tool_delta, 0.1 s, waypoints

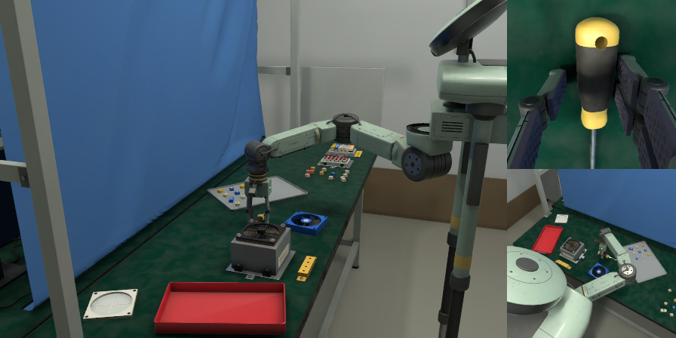R 5 687 1518, 0 100 0, -96 0 27, 44. Base. Camera 712, -1 31 95, 100 2 0

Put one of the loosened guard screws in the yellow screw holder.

R531495444500500500500 B500500500
